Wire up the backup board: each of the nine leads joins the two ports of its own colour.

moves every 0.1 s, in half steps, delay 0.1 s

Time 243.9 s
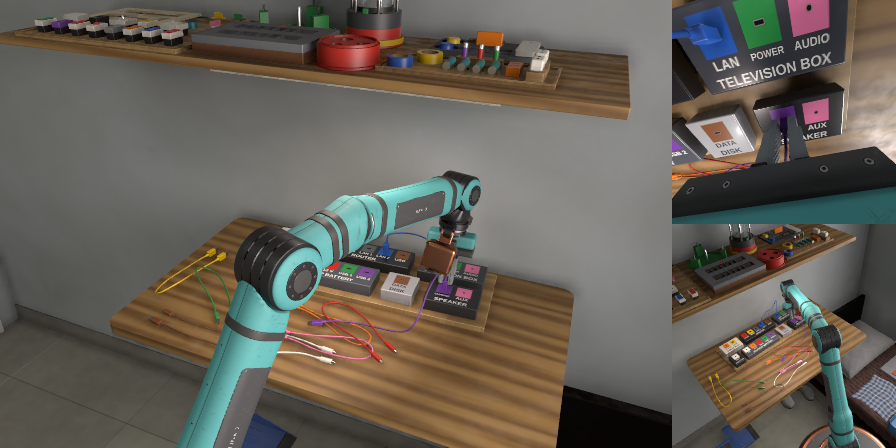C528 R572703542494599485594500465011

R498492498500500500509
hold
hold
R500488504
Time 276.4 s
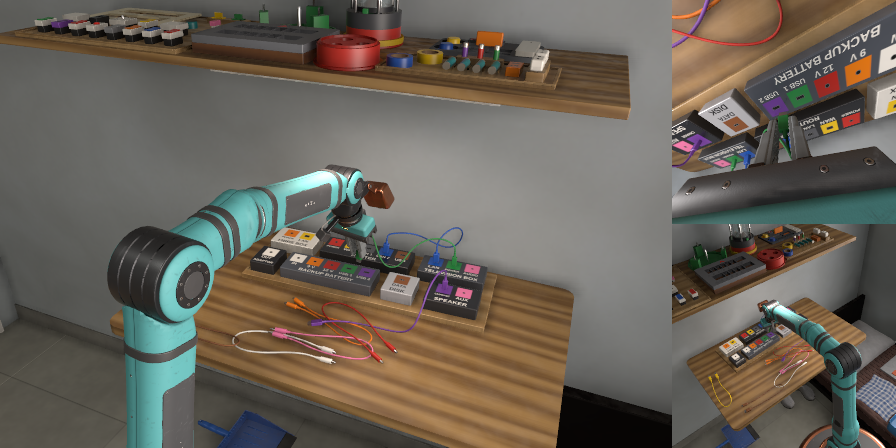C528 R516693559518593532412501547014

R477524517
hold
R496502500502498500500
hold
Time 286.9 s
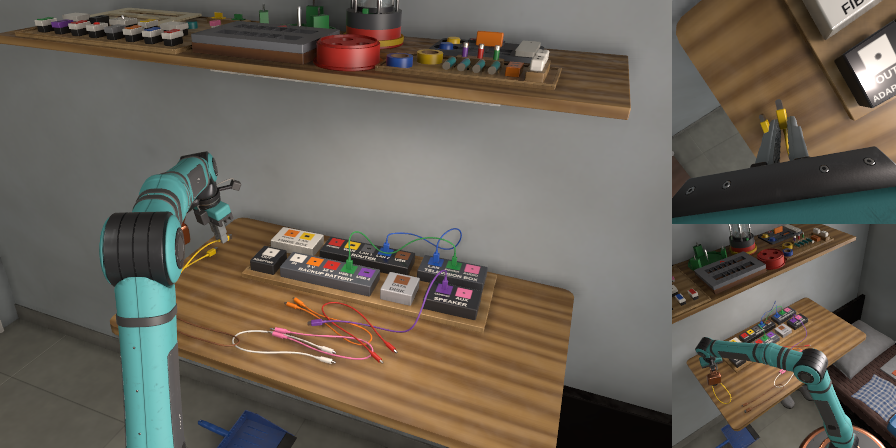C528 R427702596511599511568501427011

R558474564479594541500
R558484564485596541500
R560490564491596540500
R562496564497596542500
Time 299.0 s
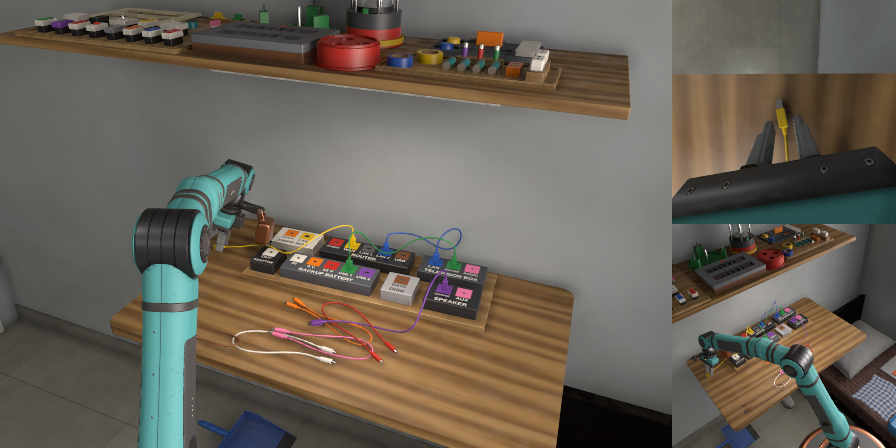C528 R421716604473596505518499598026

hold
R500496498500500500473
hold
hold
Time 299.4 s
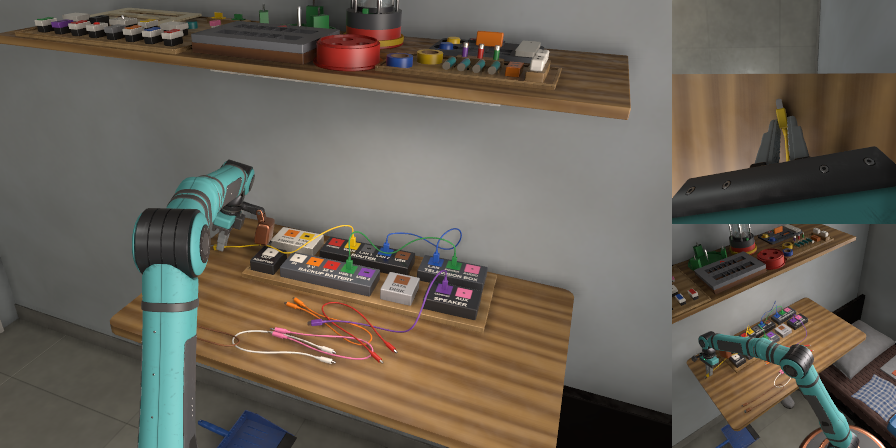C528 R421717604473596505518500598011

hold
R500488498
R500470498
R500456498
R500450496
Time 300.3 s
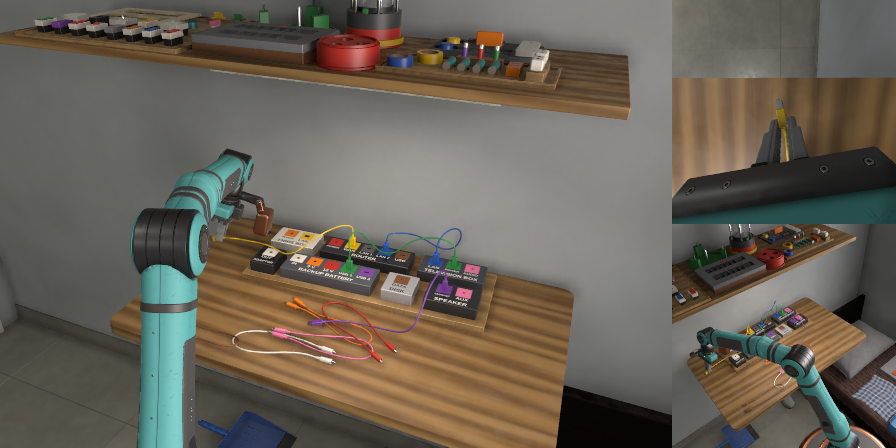C528 R421709604473596505518500598010

hold
hold
R504486498500486496506
R510474500500470490500
R516462503499444482500
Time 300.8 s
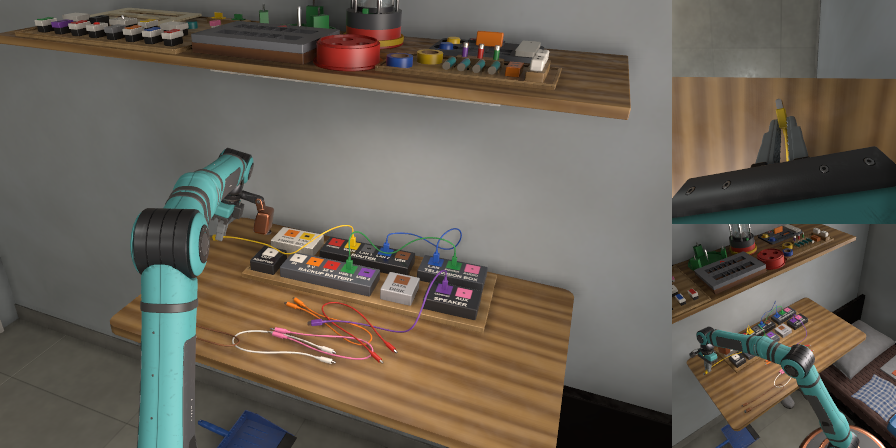C528 R422707604475597504512499599011

R522460505501424476500
R526462507503410476500
R528468507507404476500
R528472507509402480500
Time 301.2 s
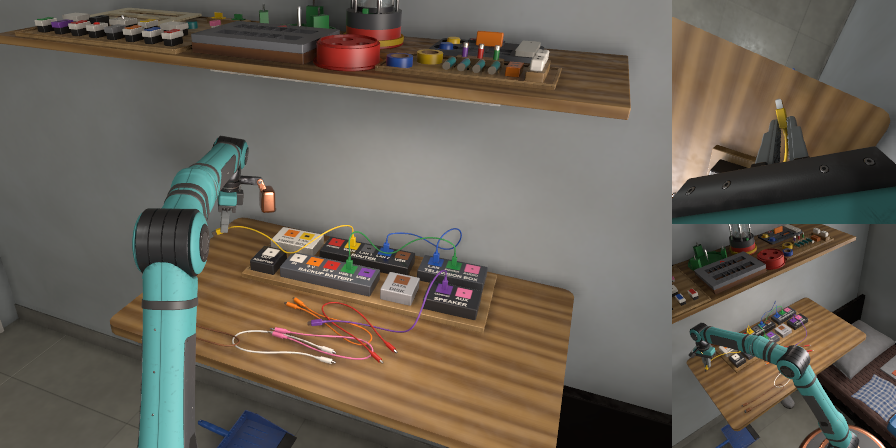C528 R426701606488599496466500594011

R528478507511400482500
R528482507513400484500
R528486509516400485500
R526486509518400489500
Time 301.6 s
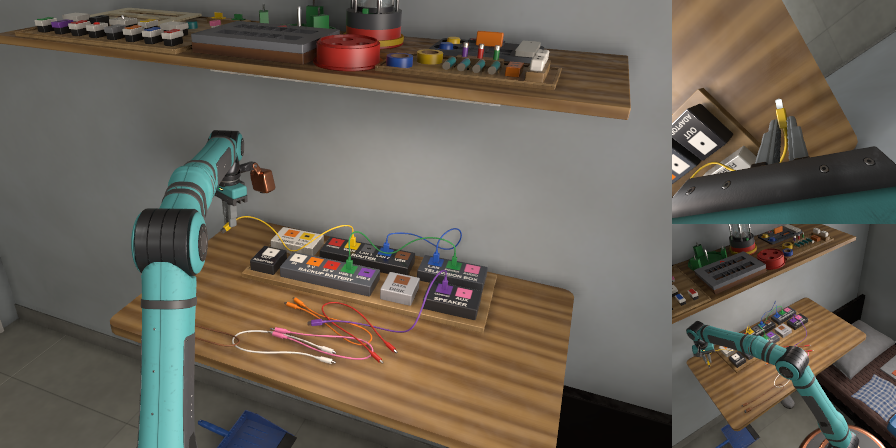C528 R430699607499600500420500560011

R526490509520400491500
R526492507520400495500
R528494507520400497500
R528494507520400499500
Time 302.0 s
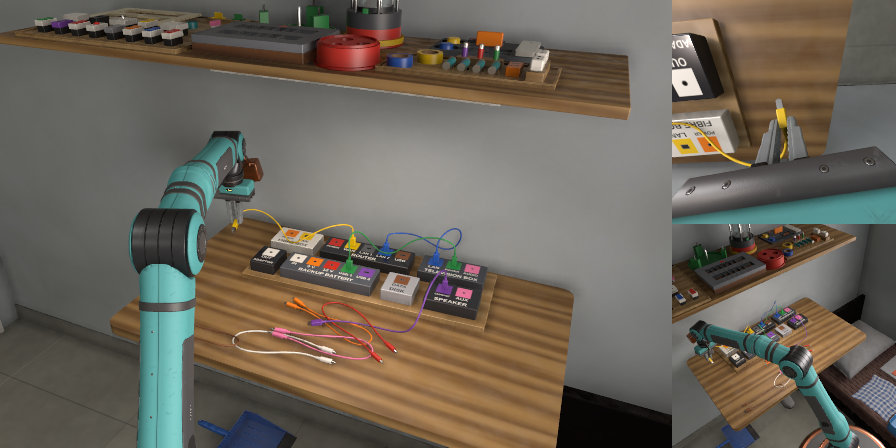C528 R434698609501600509401500514011

R530496509518400503500
R530496507520400505500
R530500507518400509500
R534504505518400513500
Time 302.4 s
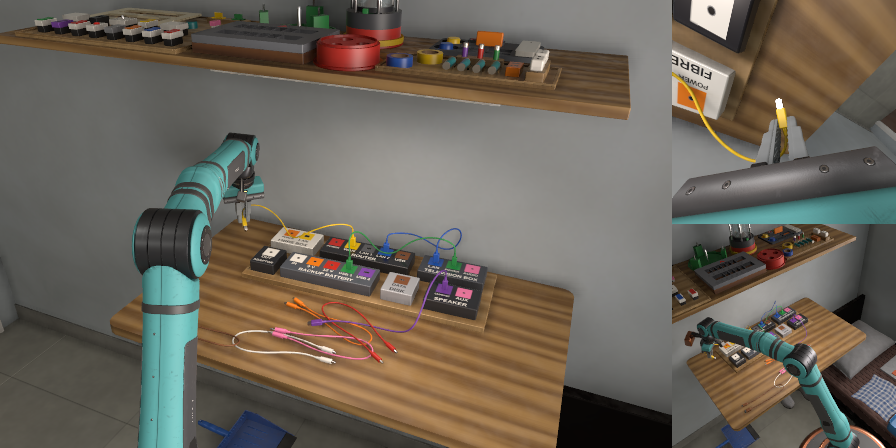C528 R439698611490598519412500452011

R536506505519402517500
R542512501519408521500
R544516496517418523500
R542520493515440524500
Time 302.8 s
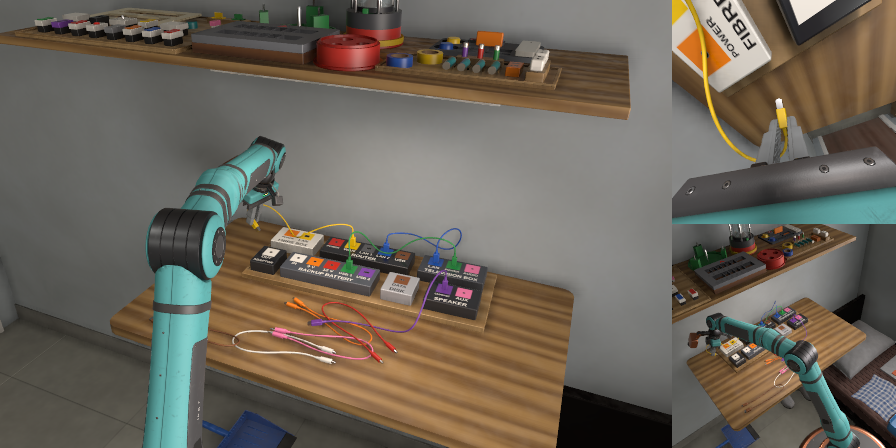C528 R446700611470594518449500414011

R536522491511462522500
R524518491
hold
hold
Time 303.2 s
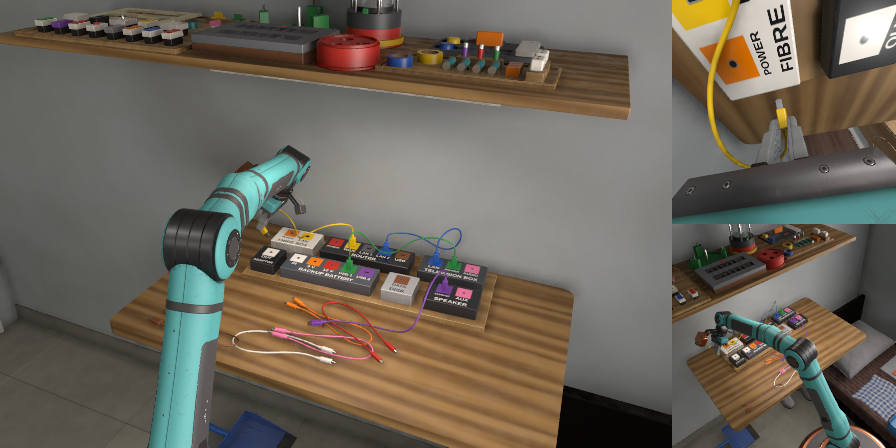C528 R450703611458589516464500407011

R500496498
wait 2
R510496494500500502508
R518496491
R526494487
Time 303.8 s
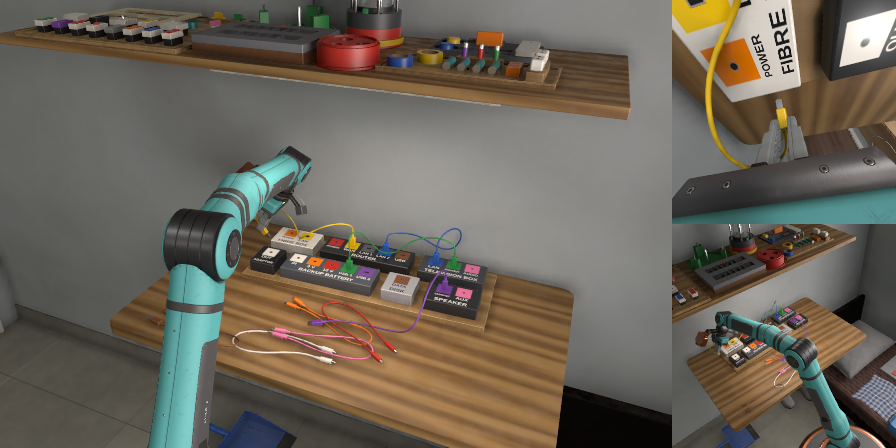C528 R451703610458589516464500407011

R526492487
R526488487
R526486489
R530488487
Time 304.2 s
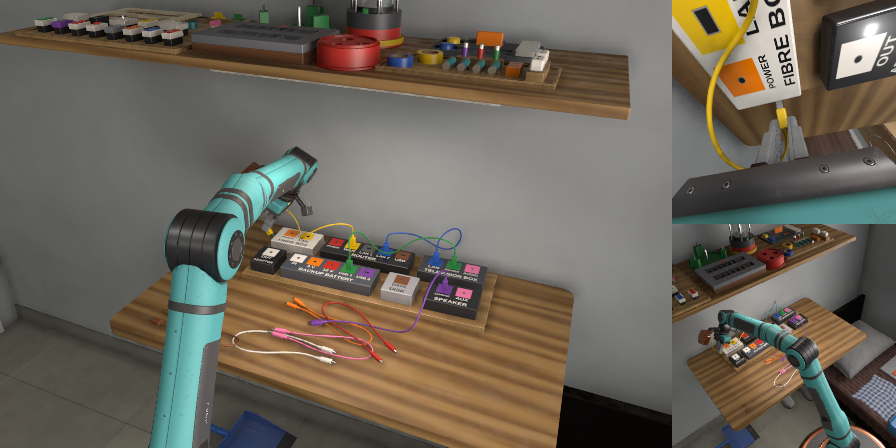C528 R454703609457589516464500407011

R532490487500500498508
R520490491
R502486498
R494472500
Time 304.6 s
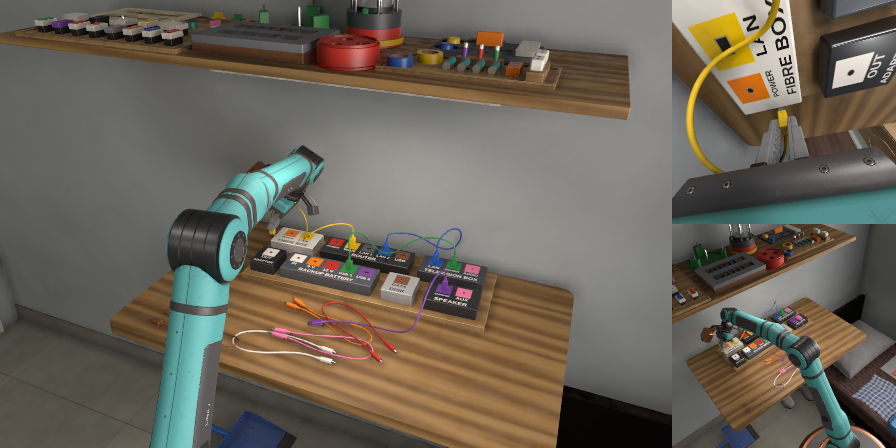C528 R459701607457589516464500407012

R492460500
R496464498
hold
hold
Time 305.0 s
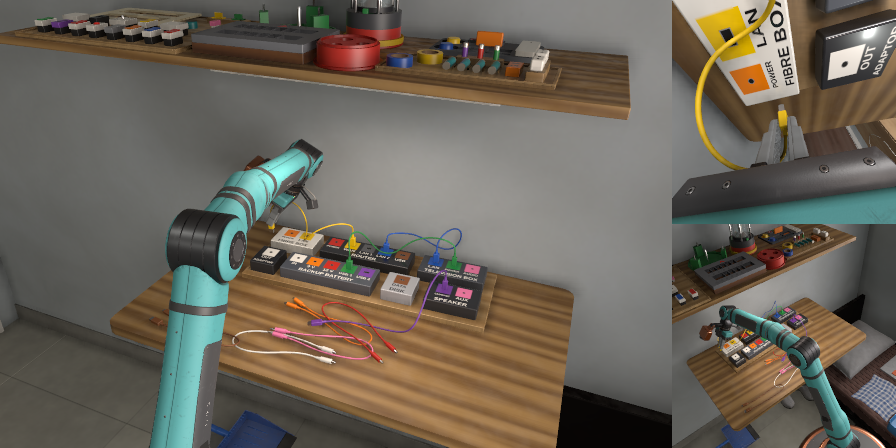C528 R458697608458589516464500407011

R500496498
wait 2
R504474498500500496490
R508448498500500494500
R514412498498500488500
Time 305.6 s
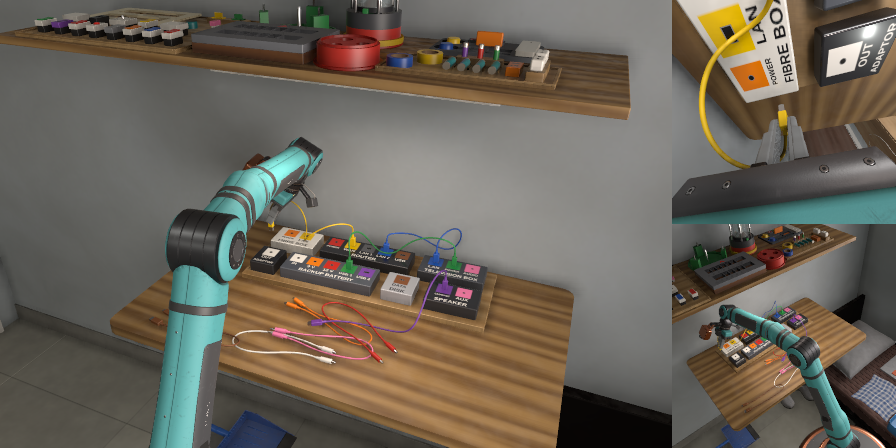C528 R458696608458589516464500407011

R524392499496500486500
R544398500496500486500
R566420500496500490500
R592460501498500494500
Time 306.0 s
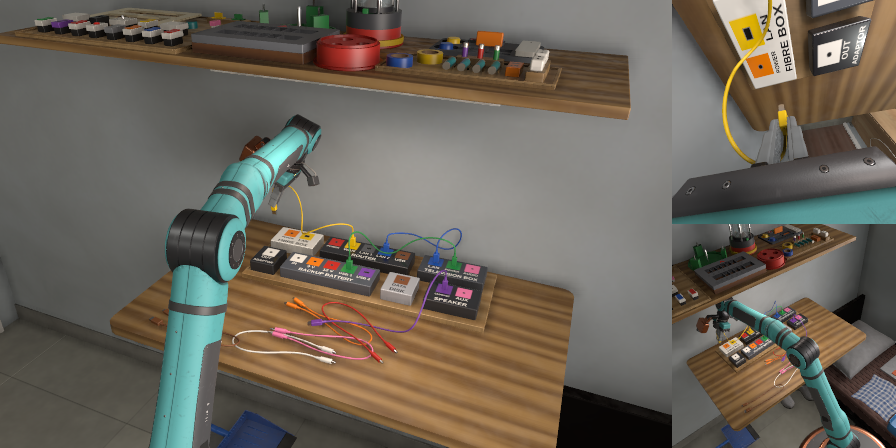C528 R462679608465593514464500407010

R606496500
R596534501
R574560499
R544576496
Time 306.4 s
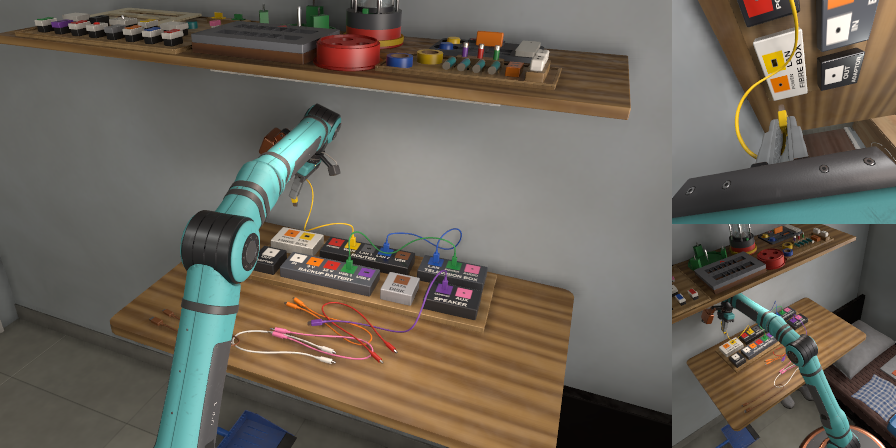C528 R477678609466593513464500407010

R526582497
R516576497
R510562498
R506538498
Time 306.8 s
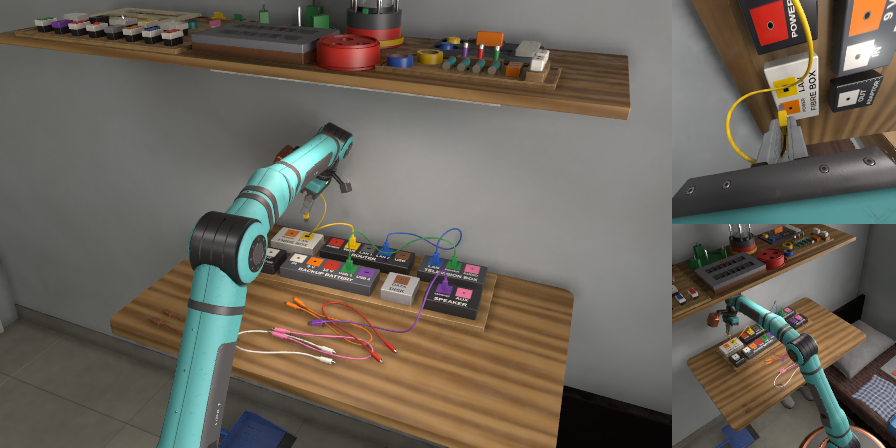C528 R483692609466593513465500407010

hold
hold
hold
R498504488
R497510480
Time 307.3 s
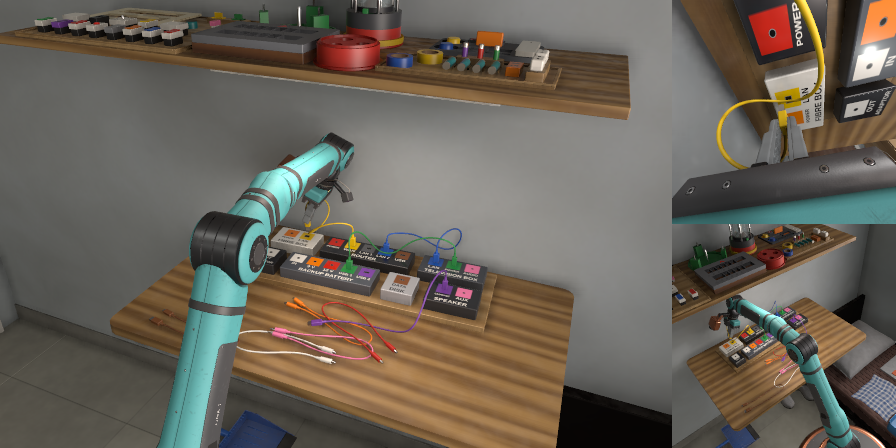C528 R483696609466593513464500407010

R495516476
R497516482
R498512490
R498508496500500502500
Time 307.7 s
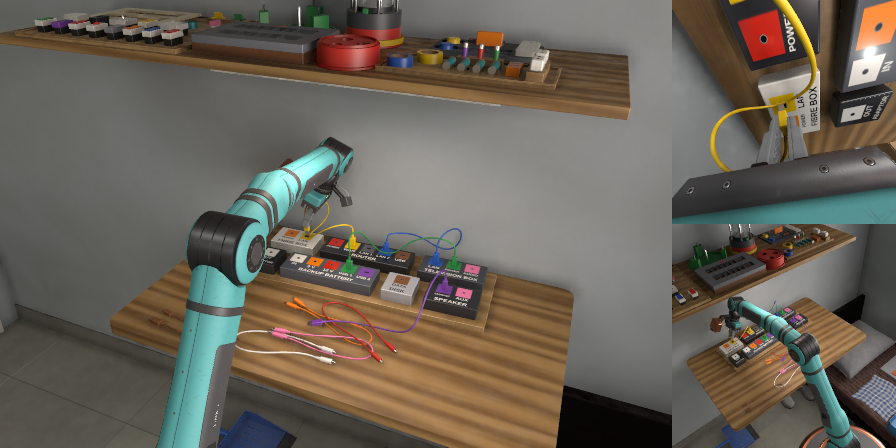C528 R483699606466593513464500407010

R498508498
R498506498502500506500
R502500496507500516500
R506502496511500524500
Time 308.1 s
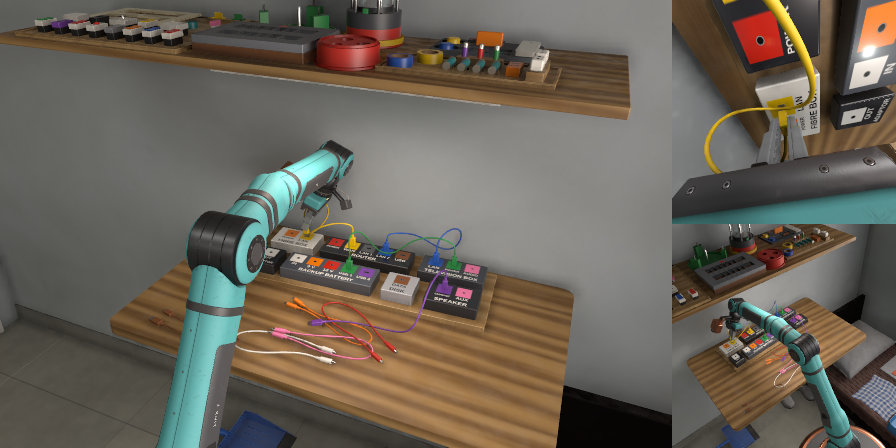C528 R483700606465593513465500407010

R506512496509500522500
R504522496
R498528498
R496532500498498498500
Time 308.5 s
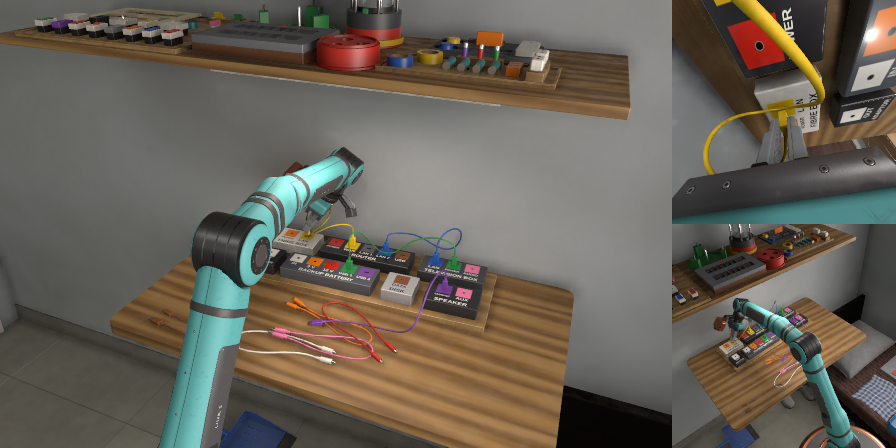C528 R483701605455587518464501407010

R494530500
R496522500
R498510498498500500500
R500498498500500502500
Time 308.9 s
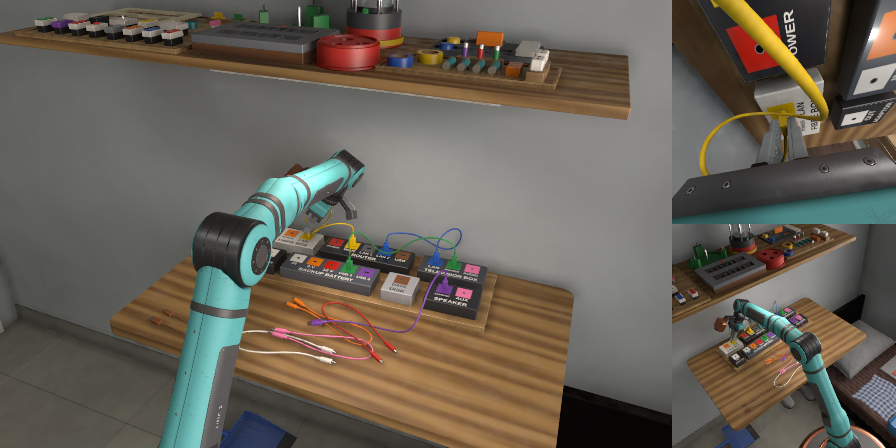C528 R483702605455588518465501406010

R500496498
hold
hold
R500496498500500500510
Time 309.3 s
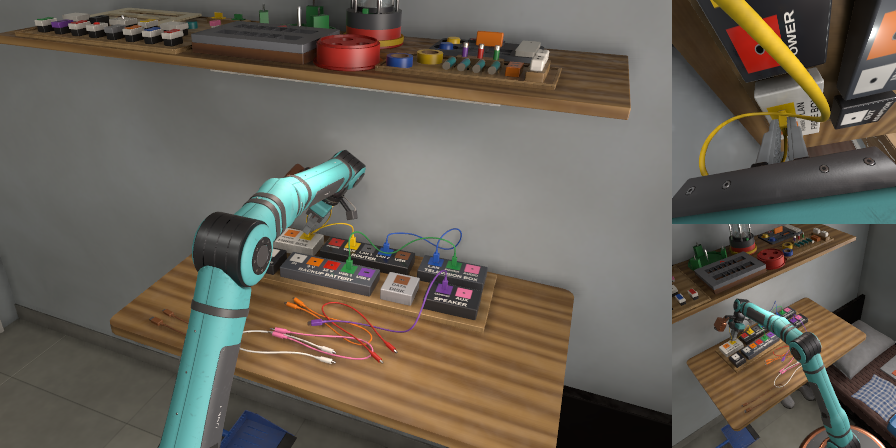C528 R483702605454587517465500406010

R500496498500500500509
hold
R500496496
R502492496
R508474494
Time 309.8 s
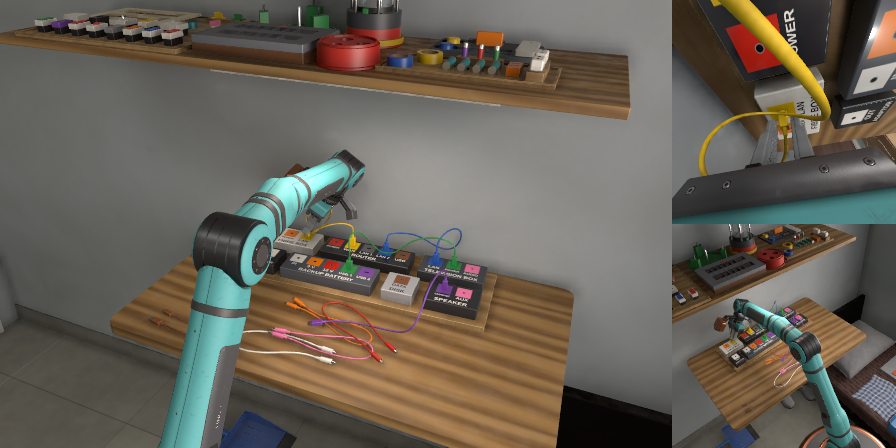C528 R483702605454587517465500406019

R514448492500500498500
R522410489498500490500
R524380487493500482500
R526356487491500474500
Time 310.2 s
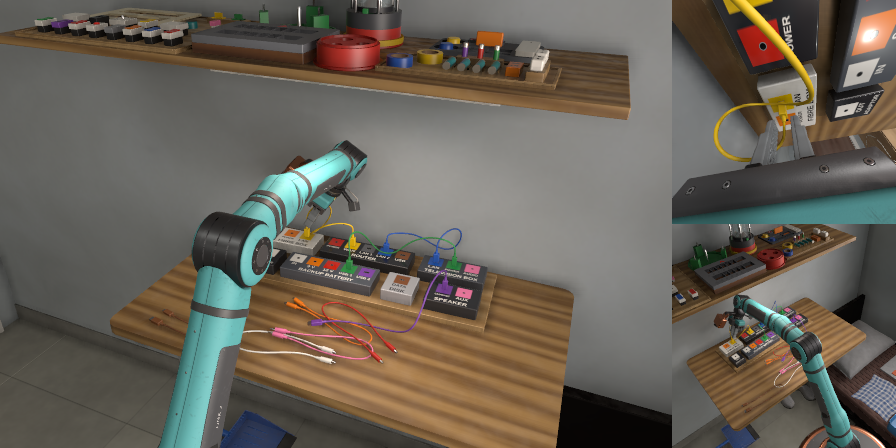C528 R486694604456589516465500406019

R522350485489504470510
R507364476487518466500
R487388462483534465500
R460424445481554467500
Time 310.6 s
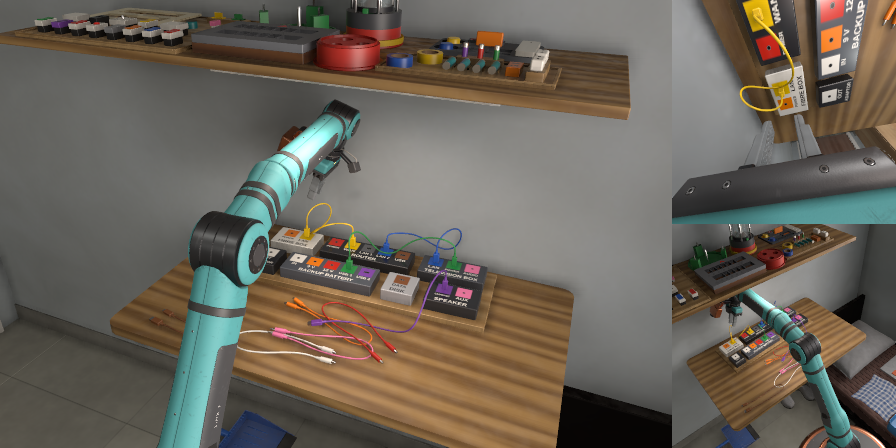C528 R488669601476596511458500409029

R440456432479572469500
R423486421479586475500
R413502413481596481500
R407516407484602487500
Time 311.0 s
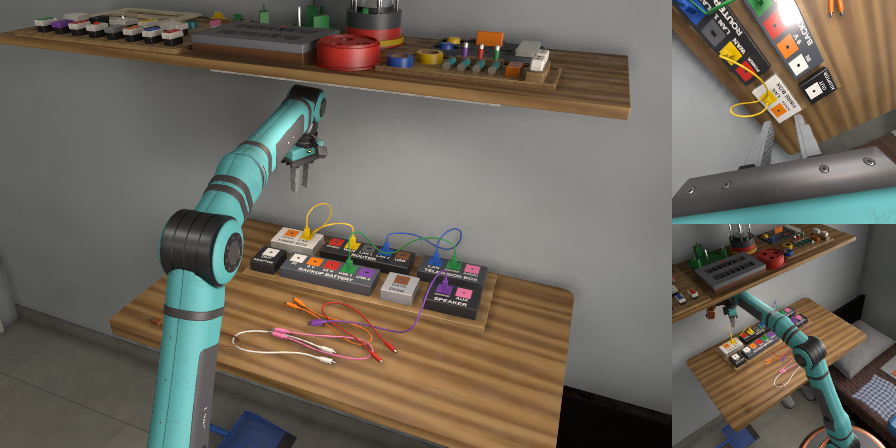C528 R479664591493600506427499431029

R405526405488606492500
R403534403492608496500
R403538403496608500500
R401540403498608500500
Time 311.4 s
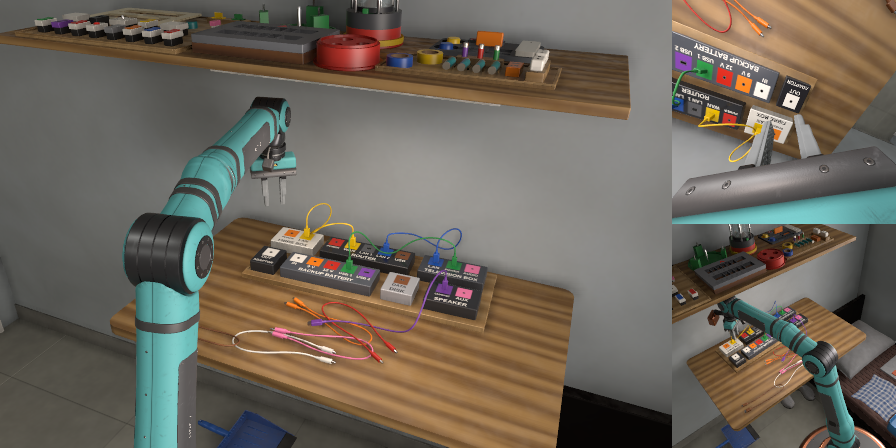C528 R461670574500600501400500493029

R401542403500608502500
R401544403500608500500
R403544401500608500500
R403544401500608500500
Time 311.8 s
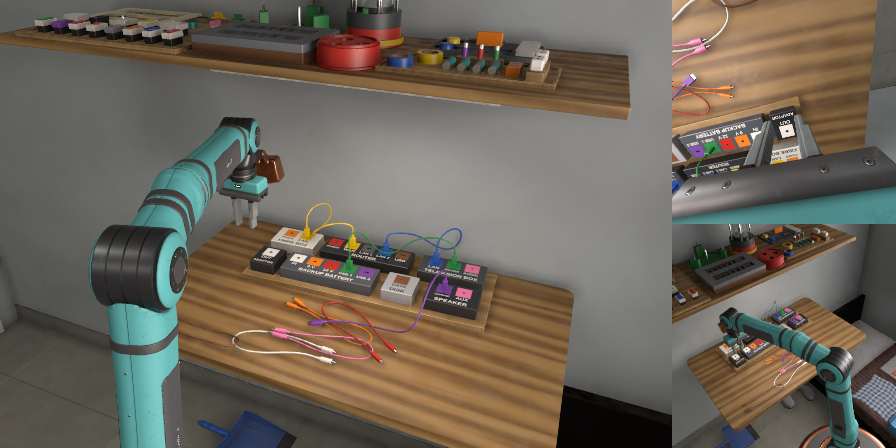C528 R444677559501600500414500552029

R401546401500608502500
R401546401500608502500
R400546399500608502500
R401546401500608502500
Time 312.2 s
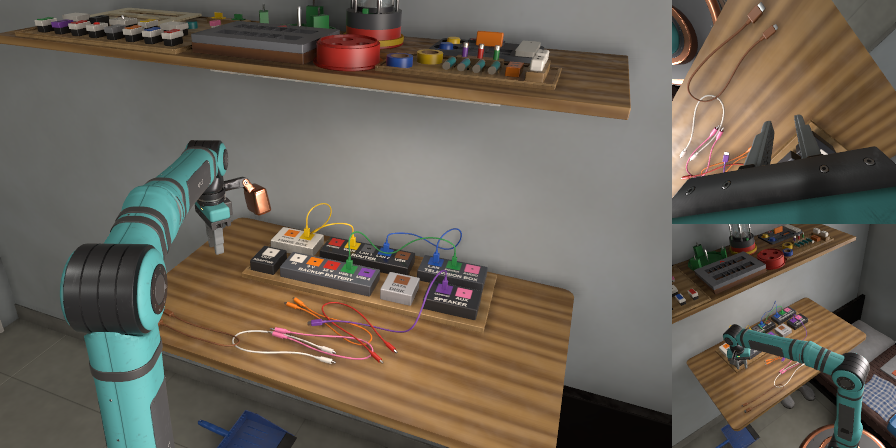C528 R430684545500600501453500588029

R401546401500608502500
R399546401500608502500
R401550403498604500500
R413562415498592500500
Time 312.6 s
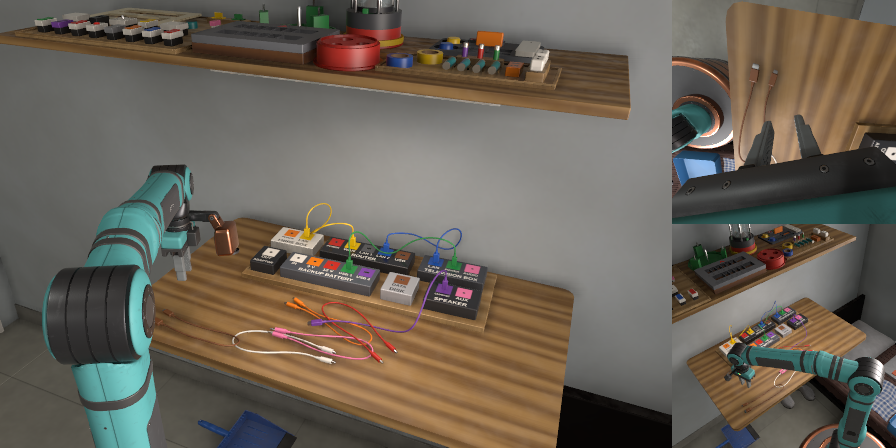C528 R411693527500600501521499598029

R432576432498574502500
R457580457500548502500
R477570477
R492544488
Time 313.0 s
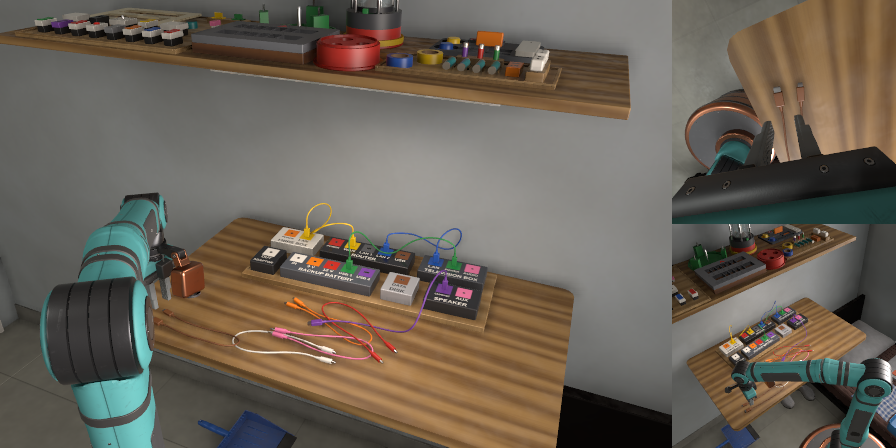C528 R402705519500600501551499586029

R498520494
hold
R500498498500500500500
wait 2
R496514504506500510500
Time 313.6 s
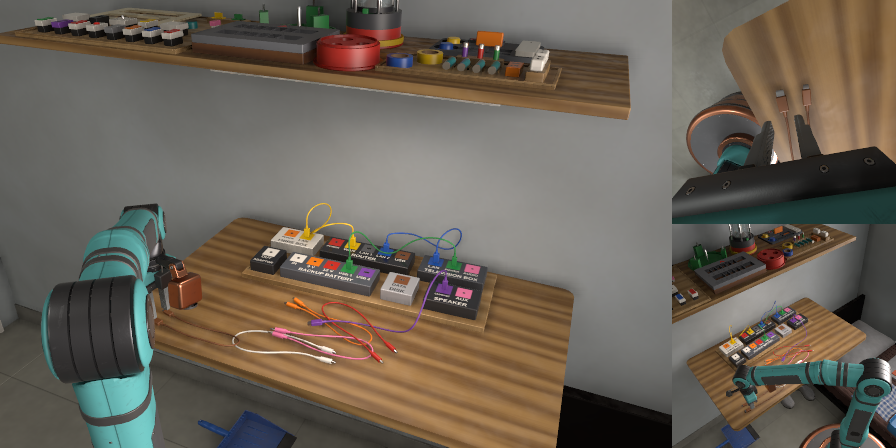C528 R402709518500600500553500585029

R492530508511498518500
R492544508511498518500
R494546506506498512500
R494534502
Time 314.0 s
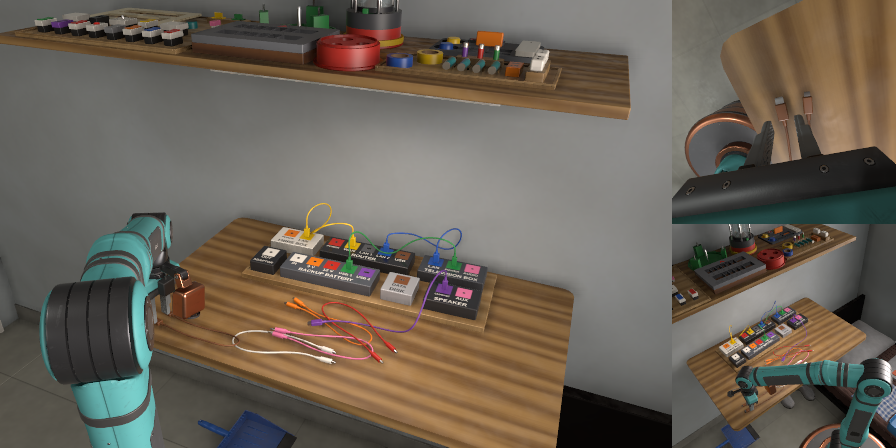C528 R401714519492600505552500585029

R498520500
hold
R500500498
R500498498500500500470
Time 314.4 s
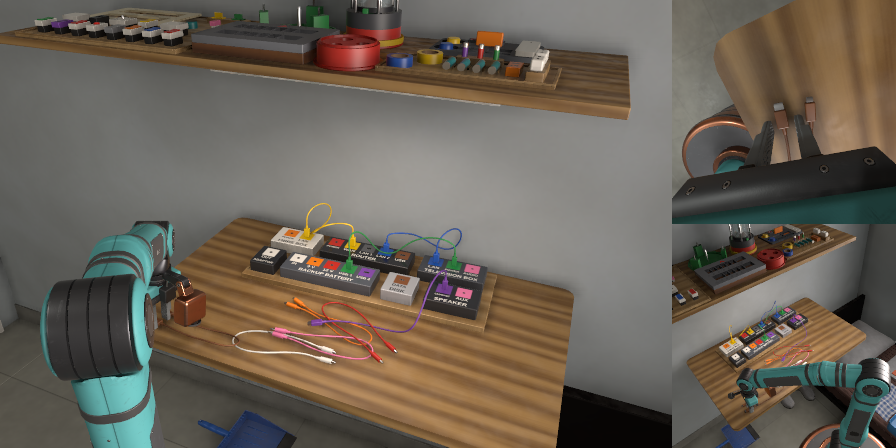C528 R400718520491599505552500586029

hold
hold
hold
R500494498
R500480498
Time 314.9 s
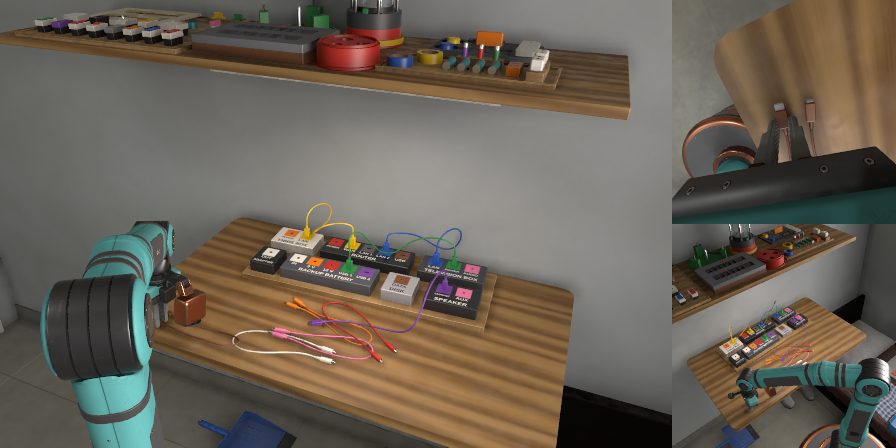C528 R400718520491599505552500586014

R500464498
R500454496
R502454496
R502466496
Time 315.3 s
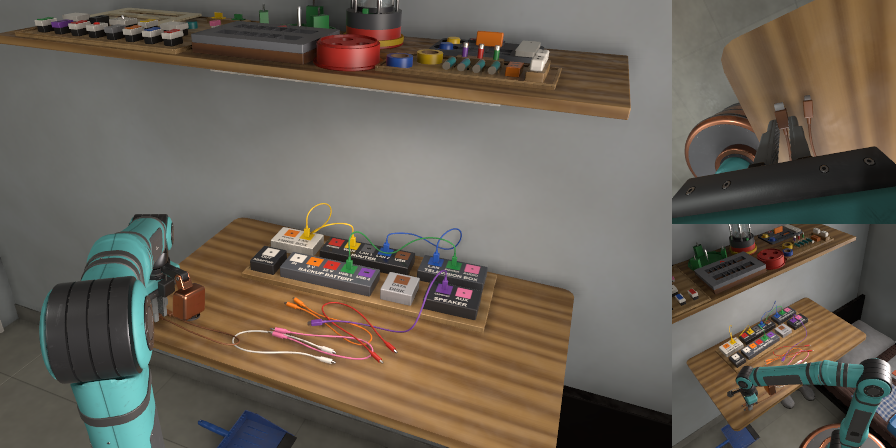C528 R400712520491599505552500586014

hold
hold
R500498498
hold
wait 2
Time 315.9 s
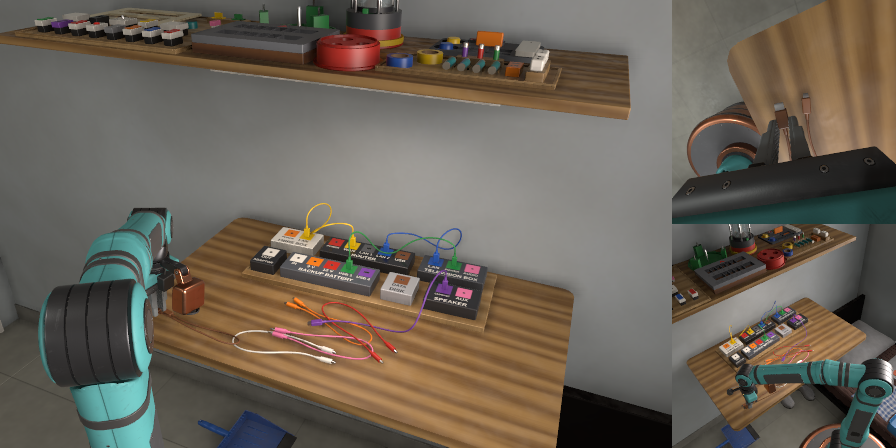C528 R400710520491599505552500586014

R500498498
hold
R500500498
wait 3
R522482499500508498508
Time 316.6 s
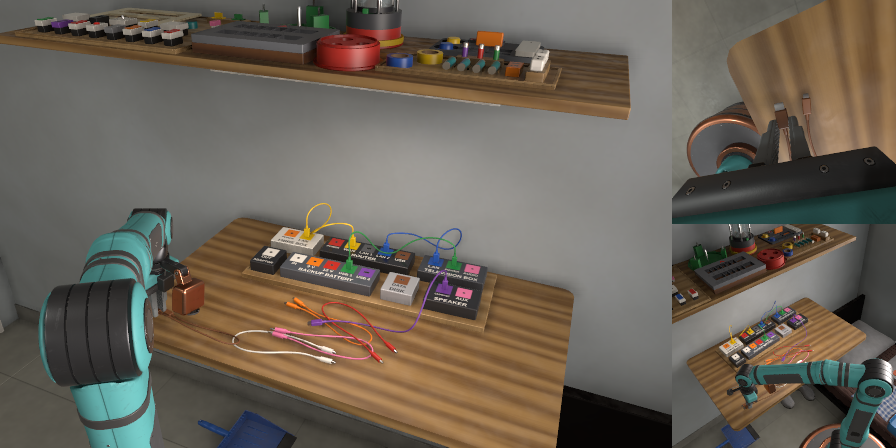C528 R400710520491599505552500586014

R546466502498516496500
R584444507496530492500
R614436510494540490500
R639442513492548488500
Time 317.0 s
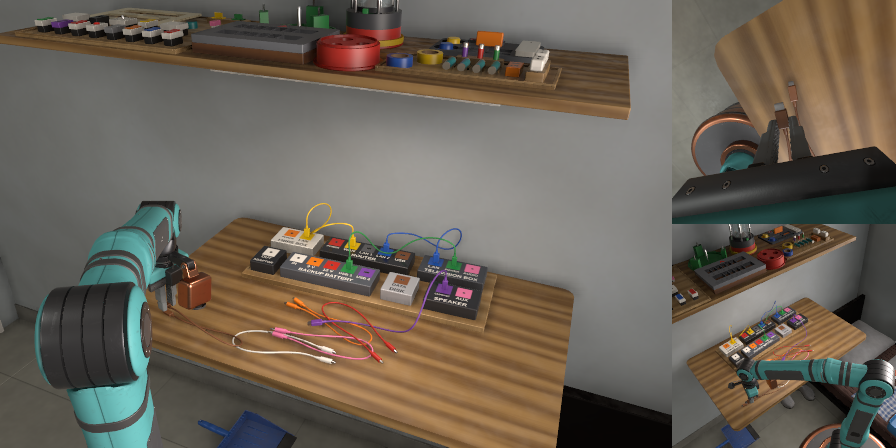C528 R408705521494600504560500580015

R653458513490552488500
R659476515488554488500
R661488516486556488500
R663494516486556490500
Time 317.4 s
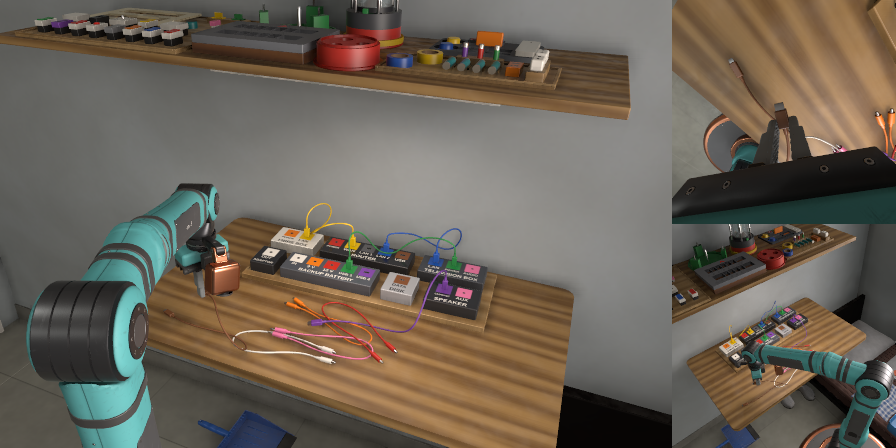C528 R436698524500600498583501556015

R663496516486556490500
R663496514486556492500
R663496514484556493500
R663496514484556495500
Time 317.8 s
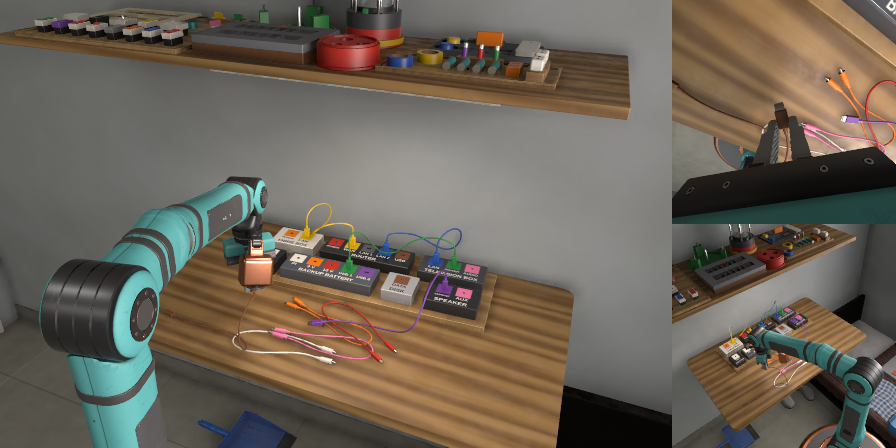C528 R462698526502599489596501527015

R663498516484556495500
R663498516484556497500
R661498516484556499500
R653504519482552501500
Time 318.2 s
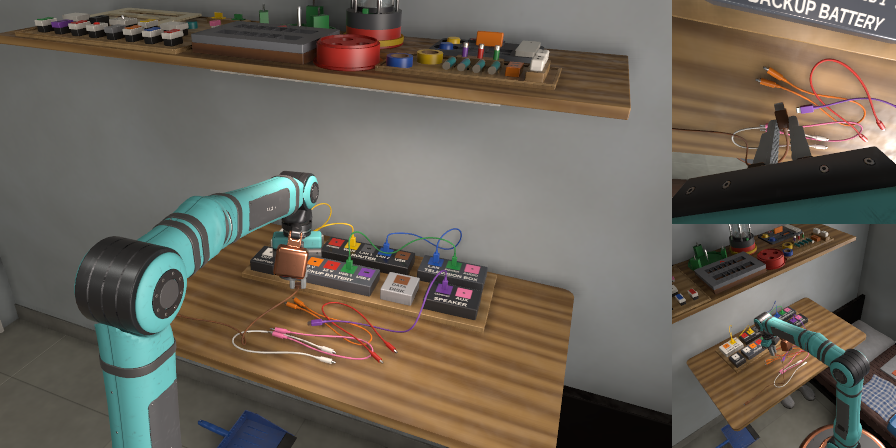C528 R489698529498598480600501495015

R641514525480546503500
R607536536478534503500
R574552547476520503500
R540554547480510503500
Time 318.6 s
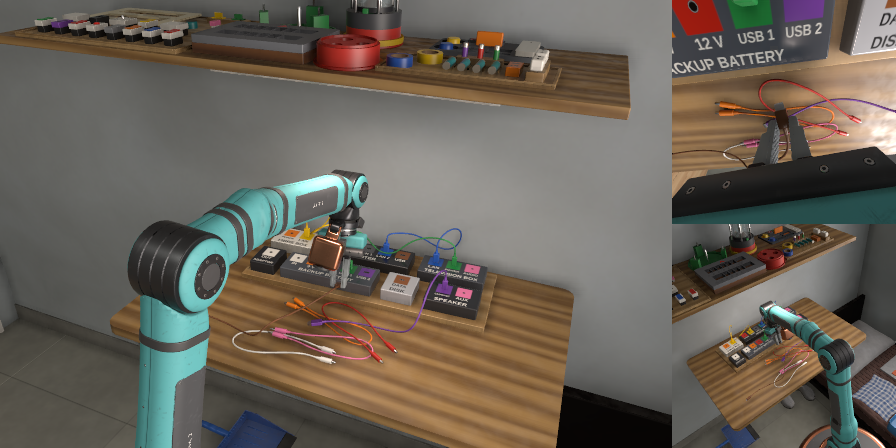C528 R509702535491595469596501473015

R519540541486504502500
R511516532
R507496526
R507484522
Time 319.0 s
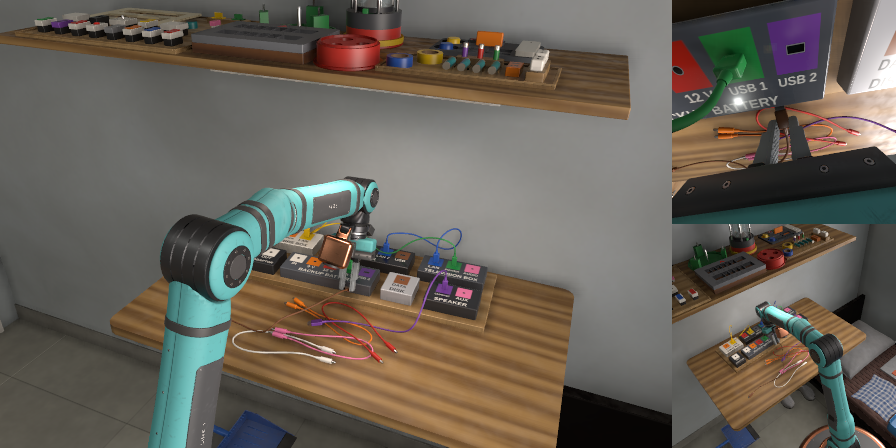C528 R511707541489593464596500472015

R505480520500500500508
R507480526
R507482526
R504484512
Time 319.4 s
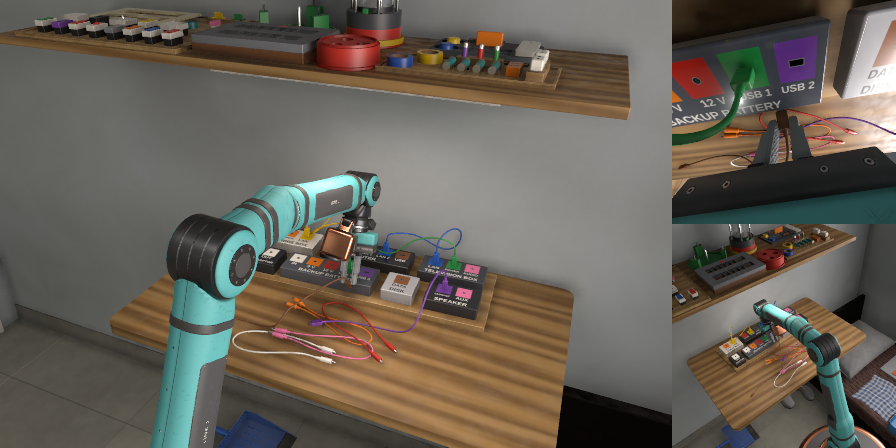C528 R512705544489592463596500471016

R500482496
R498470490
R498458490
R498464494
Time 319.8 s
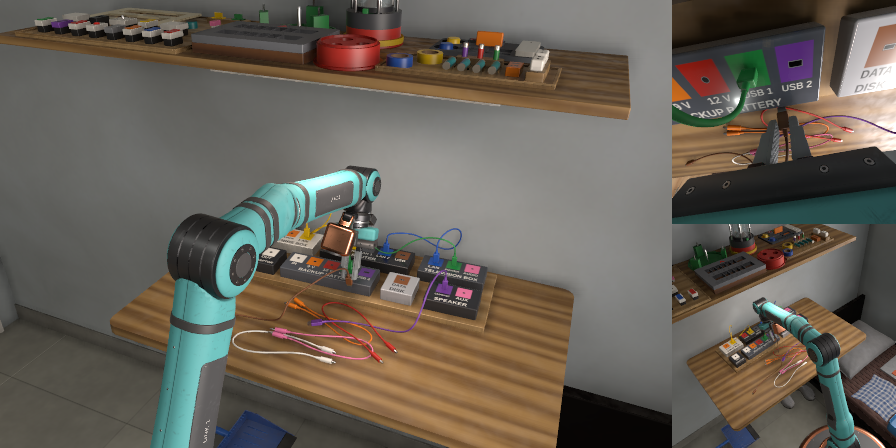C528 R512701545489592464596500472015

R500478496
hold
hold
hold
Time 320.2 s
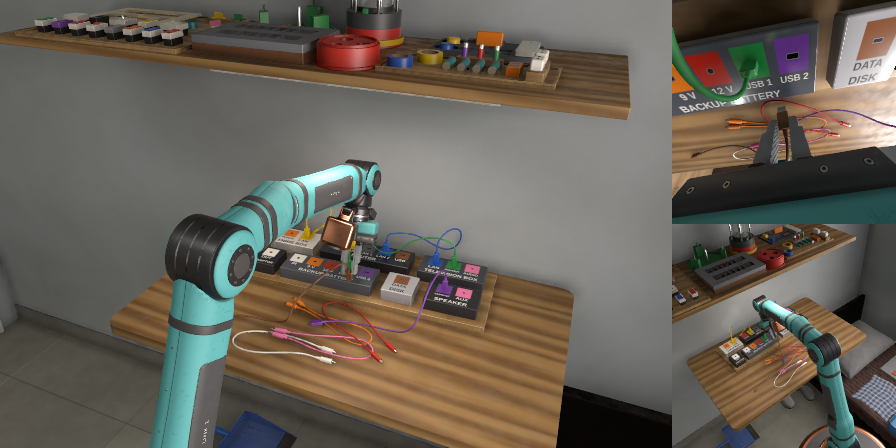C528 R512698544489592464596500472015

hold
hold
hold
hold
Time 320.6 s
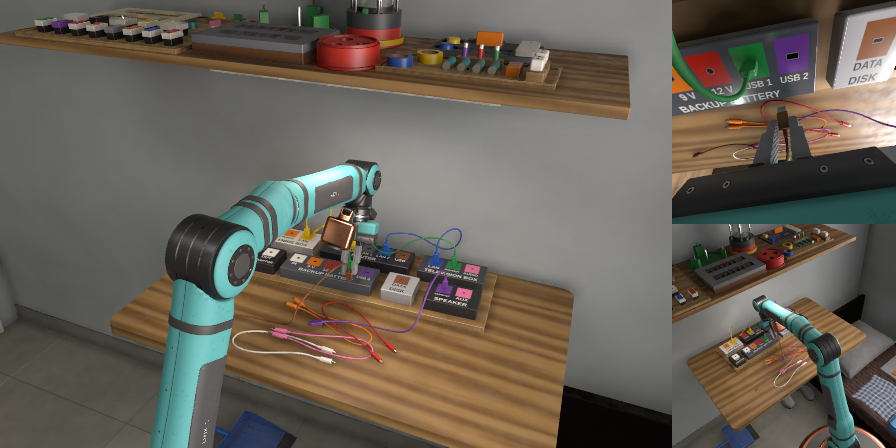C528 R512698544489592464596500472015

hold
hold
hold
hold
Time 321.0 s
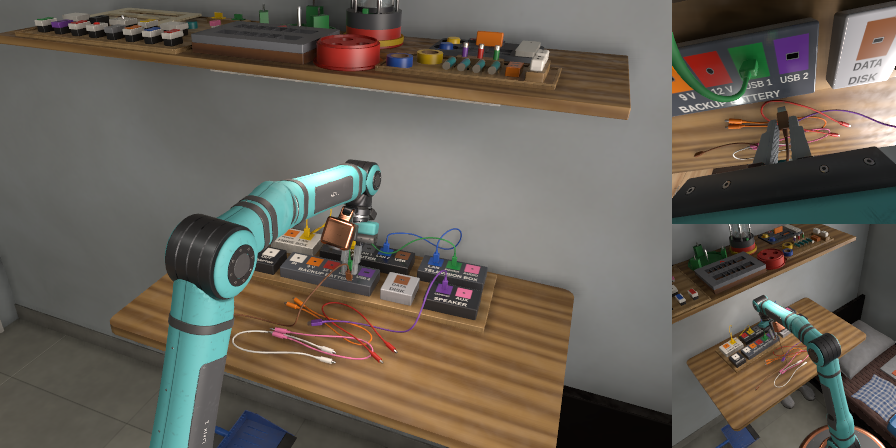C528 R512698544489592464596500472015

hold
hold
hold
R500514496
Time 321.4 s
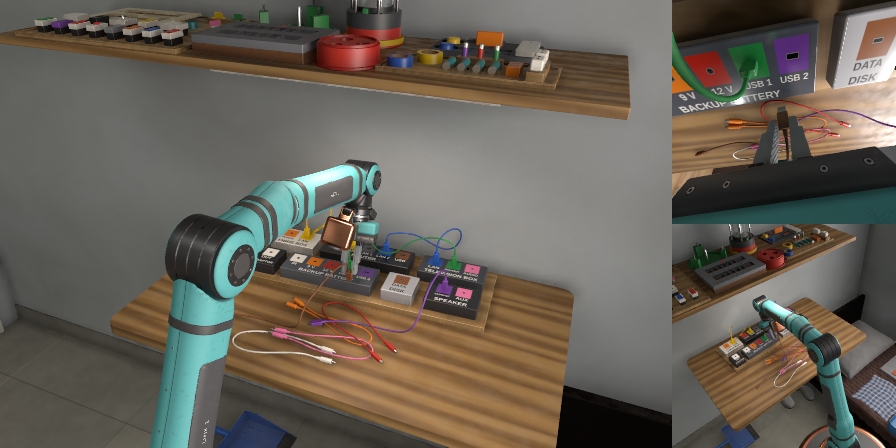C528 R512698544489592463596500472015

R498528496
R500534500
R500524506
R502510510
